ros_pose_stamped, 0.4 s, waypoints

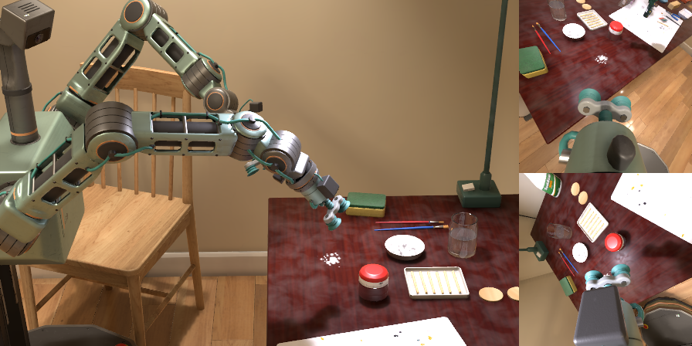R 757 -270 190, 62 3 -78, -43 -82 -37, 40. L 593 2 158, 50 -56 -66, -75 -66 0, 40. Camera 639 -1799 1094, -2 88 -46, 100 1 -3
right_pose: {position: {x: 0.7573, y: -0.2704, z: 0.1899}, orientation: {x: -0.904, y: 0.275, z: -0.309, w: 0.112}}
right_gripper: {position: 0.0400}
left_pose: {position: {x: 0.5930, y: 0.0019, z: 0.1577}, orientation: {x: 0.831, y: -0.375, z: 0.375, w: 0.167}}
left_gripper: {position: 0.0400}

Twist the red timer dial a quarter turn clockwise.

right_pose: {position: {x: 0.7843, y: -0.2583, z: 0.1316}, orientation: {x: -0.947, y: 0.062, z: -0.314, w: 0.042}}
left_pose: {position: {x: 0.5893, y: -0.0264, z: 0.1383}, orientation: {x: 0.831, y: -0.338, z: 0.407, w: 0.172}}
